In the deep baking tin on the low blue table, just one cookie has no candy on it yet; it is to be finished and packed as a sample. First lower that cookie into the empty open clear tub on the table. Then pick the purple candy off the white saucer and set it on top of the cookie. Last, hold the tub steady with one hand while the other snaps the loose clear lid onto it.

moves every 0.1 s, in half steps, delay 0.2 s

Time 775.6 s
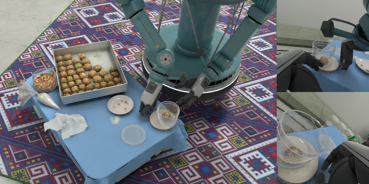C546 R515712426496600499441497419002t518535607i518560608m507544574e494614484 L543705442423563510513499599095t515508624i521398625m504398626e614613472

R500510500
R499510498
R500508497
R503504498
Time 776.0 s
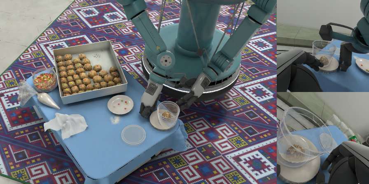C546 R515714426496600499441497419002t518535607i518560608m507544574e496614482 L543705442423563510513499599095t515508624i521398625m504398626e614613472

R503502498
hold
R503500498
R503500498
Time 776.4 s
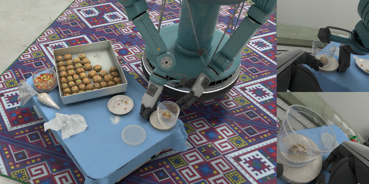C546 R516715425496600499441497419002t518535607i518560608m507544574e497614481 L543705442423563510513499599095t515508624i521398625m504398626e614613472

R505500496
hold
hold
hold
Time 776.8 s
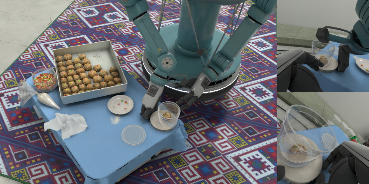C546 R516715425496600499441497419002t518535607i518560608m507544574e498614481 L543705442423563510513499599095t515508624i521398625m504398626e614613472

hold
hold
R498500501
hold
R498500501
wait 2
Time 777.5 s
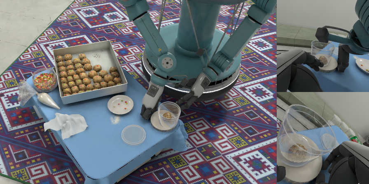C546 R516715425496600499441497419002t518535607i518560608m507544574e498614481 L543705442423563510513499599095t515508624i521398625m504398626e614613472

hold
R500504500
R498506501
hold
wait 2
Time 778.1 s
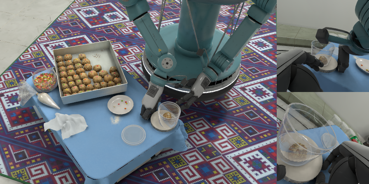C546 R516715425497600499441497419002t517535606i518560608m507544574e498614481 L543705442423563510513499599095t515508624i521398625m504398626e614613472

hold
Rt501499500
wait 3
R500502500
hold
hold
Ri499500501
hold
Rt500499501
Ri500501501
hold
R498504501
hold
hold
Rt500502501i500498501
Rt500505500i500496500
hold
Ri501495500
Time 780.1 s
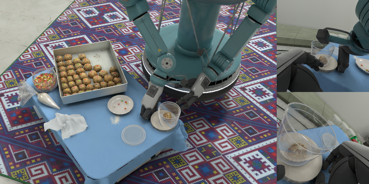C546 R516715425497600499441497419000t518535606i518558608m507544574e498614481 L543705442423563510513499599095t515508624i521398625m504398626e614613472

Ri501496500
Ri501496500
Rt500498500i500500499
Rt500498499i500500499m500500498
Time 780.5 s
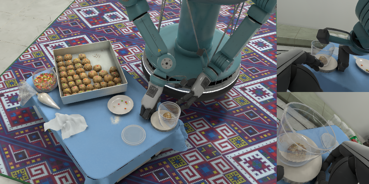C546 R516715425496600499441497419000t518538606i519554608m507544574e498614480 L543705442423563510513499599095t515508624i521398625m504398626e614613472

Rt500501499i500498499m500500497
R501502502t500501500m500500497
Rm500500497
hold
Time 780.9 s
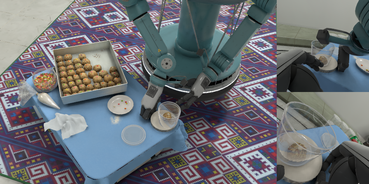C546 R516715425496600499441497419000t518538606i519554607m507544571e498614480 L543705442423563510513499599095t515508624i521398625m504398626e614613472

hold
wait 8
R501502502501500502500
hold
R500500503
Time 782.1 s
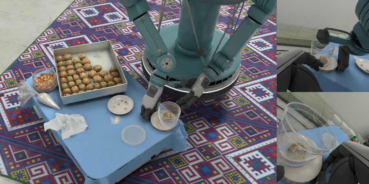C546 R516715425496600499441497419000t518538606i519554607m507544569e498614480 L543705442423563510513499599095t515508624i521398625m504398626e614613472

R500498503
R500494503e490498500
R500492500
R499488498
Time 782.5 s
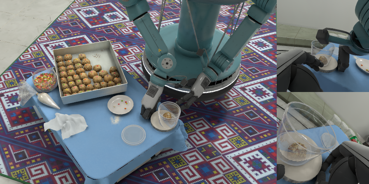C546 R516715425496600500441497419000t518538606i519554607m507544569e497614481 L543705442423563510513499599095t515508624i521398625m504398626e614613472

R498488501
R498486501
R500488500
R502490499
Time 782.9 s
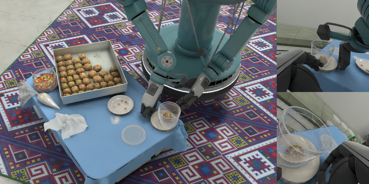C546 R515713425496600500441497419000t518538606i519554607m507544569e495614482 L543705442423563510513499599095t515508624i521398625m504398626e614613472

R502494499
R502498499
hold
hold
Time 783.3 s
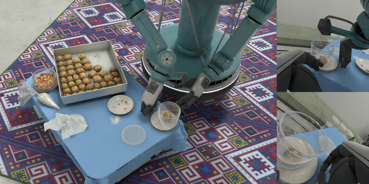C546 R516711425496600500441497419000t518538606i519554607m507544569e494614483 L543705442423563510513499599095t515508624i521398625m504398626e614613472

hold
R502500499500498500500
R500500497500496500500
R501498494500492500500
R502498493499490498500
R504500492499486498500
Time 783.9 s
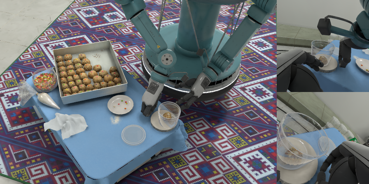C546 R516711424496600500444497417000t518538606i519554607m507544569e493614483 L543705442423563510513499599095t515508624i521398625m504398626e614613472

R504500492500486500500
R505500489500486500500
R505500489500486500500
R501500492500486500500
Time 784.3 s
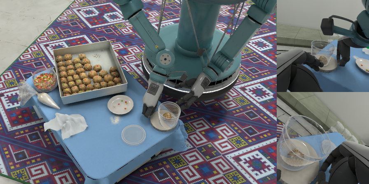C546 R517711422496600499452497412000t518538606i519554607m507544569e492614482 L543705442423563510513499599095t515508624i521398625m504398626e614613472

R502500493500488500500
R502500493499492498500
R502500496499494498500
R500502497
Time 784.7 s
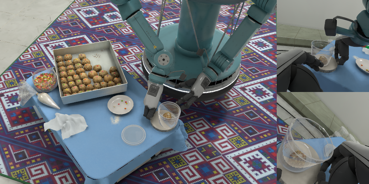C546 R518711421497600498460497409000t518538606i519554607m507544569e490613481 L543705442423563510513499599095t515508624i521398625m504398626e614613472

R500504500
R500504500
hold
hold
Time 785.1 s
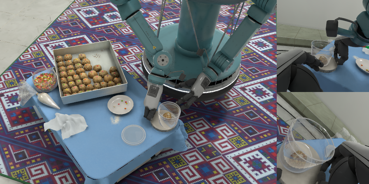C546 R517711421497600498461497408000t518538606i519554607m507544569e490613481 L543705442423563510513499599095t515508624i521398625m504398626e614613472

hold
R500504500
R500508500
hold
R500502500
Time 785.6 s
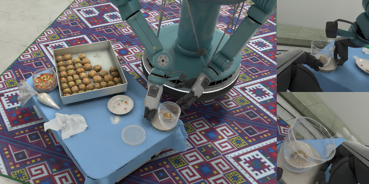C546 R518712421497600498461497408000t518538606i519554607m507544569e491613480 L543705442423563510513499599095t515508624i521398625m504398626e614613472

hold
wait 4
R498502501
hold
hold
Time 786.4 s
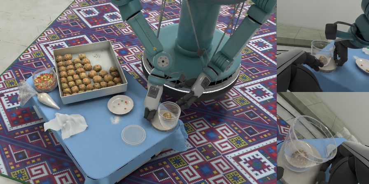C546 R518712421497600498461497408000t518538606i519554607m507544569e491613480 L543705442423563510513499599095t515508624i521398625m504398626e614613472

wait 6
Ri500499500
Rt500499500i500499500
Ri500501500
Rt500498500i500502500
Rt500497500i500503500
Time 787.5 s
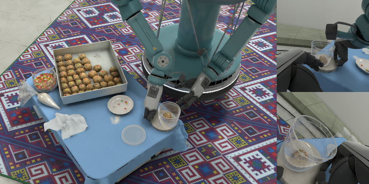C546 R517712421497600498461497408000t518537606i519553607m507544569e491613480 L543705442423563510513499599095t515508624i521398625m504398626e614613472

Ri500503500
Ri499503500
Rt500498501
Rt500498501i499502501
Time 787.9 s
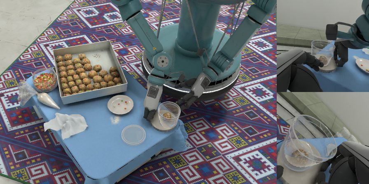C546 R517712421497600498461497408000t518535606i519556607m507544569e491613480 L543705442423563510513499599095t515508624i521398625m504398626e614613472

hold
Rt500498501i500500501
Rt500498501
hold
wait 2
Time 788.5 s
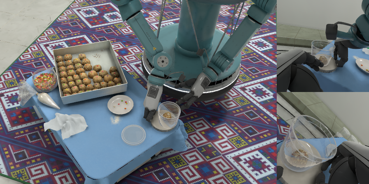C546 R517712421497600498461497408002t518534606i519557608m507544569e491613480 L543705442423563510513499599095t515508624i521398625m504398626e614613472

hold
hold
hold
Ri500500499
hold
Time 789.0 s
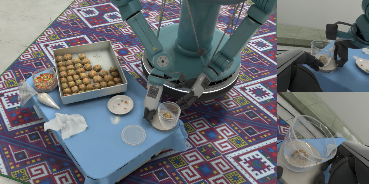C546 R517712421497600498461497408002t518534606i519557608m507544569e491613480 L543705442423563510513499599095t515508624i521398625m504398626e614613472

hold
R500500500501500502500
R500498500i500500501
R500496500t500499501
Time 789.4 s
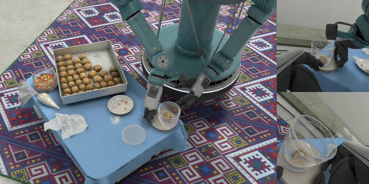C546 R517712421497600498461497408002t518534606i519557607m507544569e491613480 L543705442423563510513499599095t515508624i521398625m504398626e614613472

R500494500t500501500i500501500m500500501
R500492500t500502500i500502500m500500502
R500492500
R498490501m500500502
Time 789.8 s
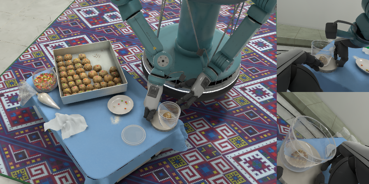C546 R517711421496600498461497408002t518533607i519558607m507544570e490613481 L543705442423563510513499599095t515508624i521398625m504398626e614613472

R497488500502500499500m500500503
R494490502
R492492503
hold
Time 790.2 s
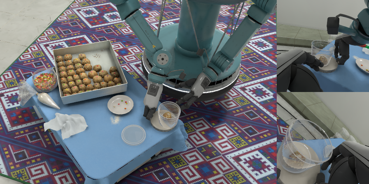C546 R517709421497600499461498408002t518535607i519559607m507544573e488613482 L543705442423563510513499599095t515508624i521398625m504398626e614613472

hold
hold
R494496502
R486492505500502500500
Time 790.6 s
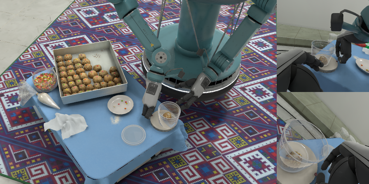C546 R516709421497600499461498408002t518535607i519559607m507544574e487613483 L543705442423563510513499599095t515508624i521398625m504398626e614613472

R477486509500506497500e468496511
R472482513501510494500
R468480514501516494500
R471482514500524497500
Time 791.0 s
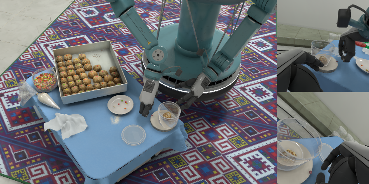C546 R512706423499600499457499410002t518535607i519559607m507544574e481612485 L543705442423563510513499599095t515508624i521398625m504398626e614613472

R474484512500530500500
R477488509500532500500
R482492506500530500500
R485492503500526500500
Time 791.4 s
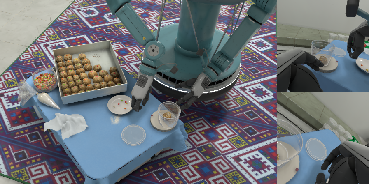C546 R506702426500600500440500420002t518535607i519559607m507544574e480612489 L543705442423563510513499599095t515508624i521398625m504398626e614613472

R490494503500520500500
R494498502501512502500
hold
R500500500500502500500
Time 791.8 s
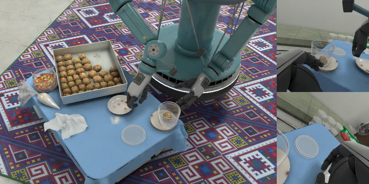C546 R504701426500600500429500430002t518535607i519559607m507544574e482613490 L543705442423563510513499599095t515508624i521398625m504398626e614613472

hold
R500500500
Ri500500501
Rt500497504i498505506
Rt500484514i497519516
Rt501470518i497535517
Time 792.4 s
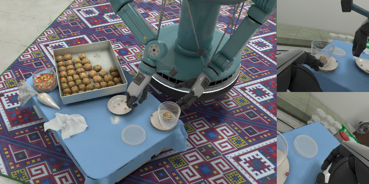C546 R504701426500600500428500430002t518535607i519559608m507544574e482613490 L543705442423563510513499599095t515508624i521398625m504398626e614613472

Rt499460512i499537510
Ri500528500
Rt497482499
Rt498491498
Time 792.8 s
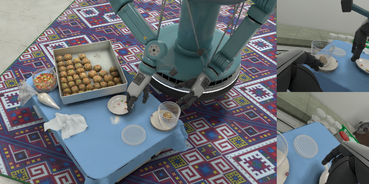C546 R504701426500600500428500430054t518501625i515597626m507544574e482613490 L543705442423563510513499599095t515508624i521398625m504398626e614613472

hold
hold
R498500501500502500500t500507502i500492502
R498500501500506497500t500514502i500486502
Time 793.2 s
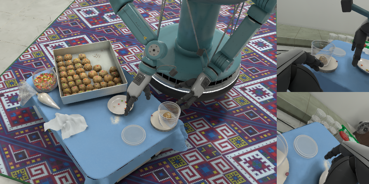C546 R504701426500600500428500430071t515488623i515606623m507544574e482613490 L543705442423563510513499599095t515508624i521398625m504398626e614613472

R498500501502510496500t500517502i500483502e496498495
R498500501502512493500t500513500i500487500
R497500500502516493500t500510500i500489500
R497500502503520490500t500510500i500489500
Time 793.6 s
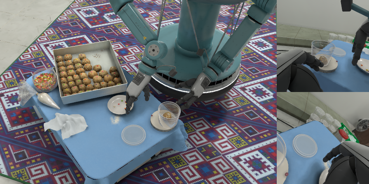C546 R504701426502600501425502434050t515502625i515591626m507544574e481613489 L543705442423563510513499599095t515508624i521398625m504398626e614613472

R497500502505524489500t500512500i500488500
R496500501506526488500t500510500i500488500
R496500501505528486500t500509500i500488500
R496500501507530485500t500509500i500488500
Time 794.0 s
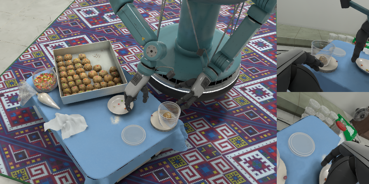C546 R503701427510600502416509447031t515515625i515577626m507544574e483613489 L543705442423563510513499599095t515508624i521398625m504398626e614613472

R496500501507532485500t500510500i500487500
R497502500505534484500t500511500i500494500
R498502501505536484500t500511500i501494500
R500502500507536482500t501510497i502489497m499500499e506500491
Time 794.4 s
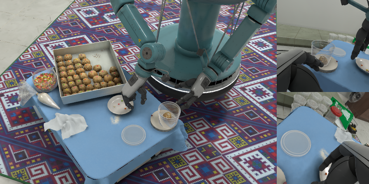C546 R503701427521598503408521467013t515525625i515562626m507544574e484613489 L543705442423563510513499599095t515508624i521398625m504398626e614613472

R502504499507536482500t500502500i500497500m499500501
R502504496505534484500t500503499i500497499
R506504498505532486500t501513496i502490496m500500498
R509504499503528490500t499500500i499503500m501500500
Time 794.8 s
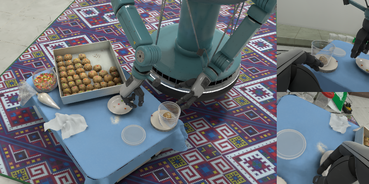C546 R503702427534594500406534494000t516534624i516555625m506544574e486613488 L543705442423563510513499599095t515508624i521398625m504398626e614613472

R510504497501526494500t499498501i499505501
R512504496498524494500m500500501
R512504496498522494500
R515506497499520496500
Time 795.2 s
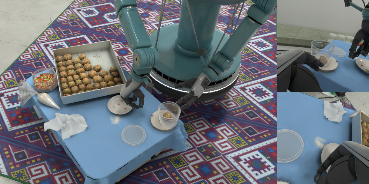C546 R505702426540592494409540513000t515536624i516557625m507544574e490614487 L543705442423563510513499599095t515508624i521398625m504398626e614613472

R512504496499518496500
R509504496499516496500
R509504499500512497500
R508502497499510498500
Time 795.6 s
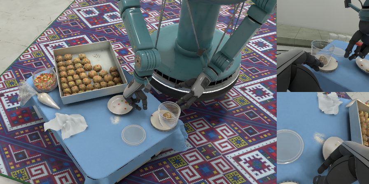C546 R508703425542590487414544526001t515535624i516558625m506544574e493614486 L543705442423563510513499599095t515508624i521398625m504398626e614613472

R506500498499508498500
R504502499
R502502499500502500500
hold
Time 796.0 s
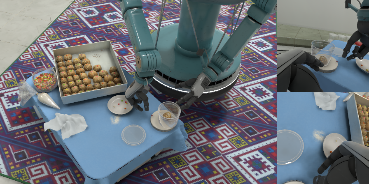C546 R510704424542589484417545531001t515535624i516558625m506544574e494614486 L543705442423563510513499599095t515508624i521398625m504398626e614613472

hold
hold
R502500499
R506502498
R512504496
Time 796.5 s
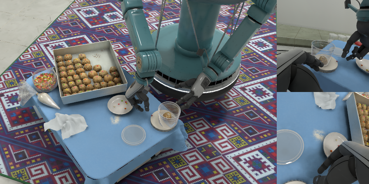C546 R510704424542589484417545532001t515535624i516558625m506544574e495614485 L543705442423563510513499599095t515508624i521398625m504398626e614613472

R514506495
R515506494
R519506491
R517506493
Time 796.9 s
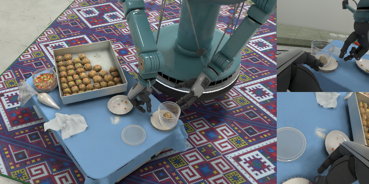C546 R513705423542589484417545532001t515535624i516558625m506544574e497614483 L543705442423563510513499599095t515508624i521398625m504398626e614613472

R515506494
R512504496
R508504497
R504502499
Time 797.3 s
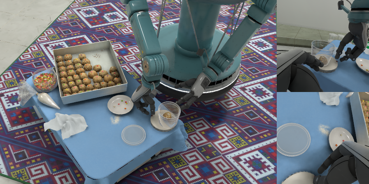C546 R516706422542589484417545532001t515535624i516558625m506544574e499614481 L543705442423563510513499599095t515508624i521398625m504398626e614613472

Re493500498
hold
hold
hold
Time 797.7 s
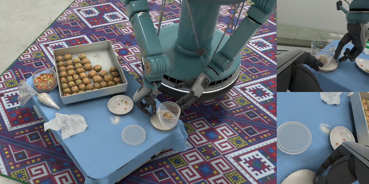C546 R516707422542589484417545532001t515535624i516558625m506544574e499614480 L543705442423563510513499599095t515508624i521398625m504398626e614613472

R499504498502502499500
R500506500
R500506500
R501506502
R502508499
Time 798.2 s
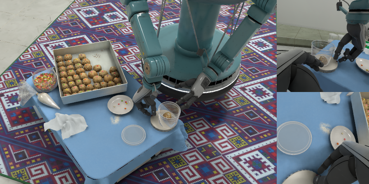C546 R516707422543589484417545533001t515535624i516558625m506544574e499614479 L543705442423563510513499599095t515508624i521398625m504398626e614613472

hold
R502502499
hold
hold
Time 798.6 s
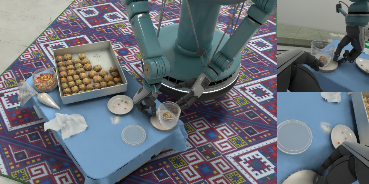C546 R517709422543589484417545533001t515535624i516558625m506544574e500613478 L543705442423563510513499599095t515508624i521398625m504398626e614613472

hold
R501504502
R503506500
hold
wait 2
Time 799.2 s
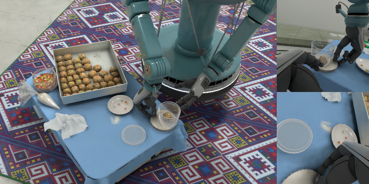C546 R517709422543589484417545533001t515535624i516558625m506544574e500613478 L543705442423563510513499599095t515508624i521398625m504398626e614613472

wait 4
Rt500501500
Rt500503499i500499500m500500499
Rt500503500m500500501
Rm500499500
Rt500501500m500500499
Rt500501500m500500498
Rm500500498
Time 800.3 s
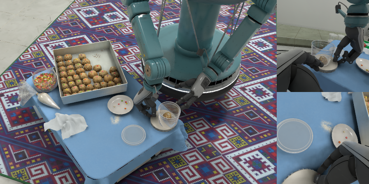C546 R517709422543589484417545533000t515537624i516557625m506543574e500613478 L543705442423563510513499599095t515508624i521398625m504398626e614613472

hold
Rt500501500i500499500m500500499
Rm500500499
Rt500502499
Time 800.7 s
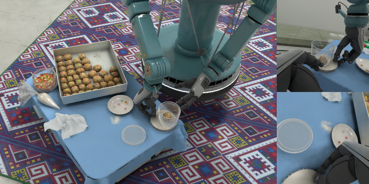C546 R517709422543589484417545533000t515538624i516557625m506543572e500613478 L543705442423563510513499599095t515508624i521398625m504398626e614613472

hold
hold
Rt500501500i500499500
hold
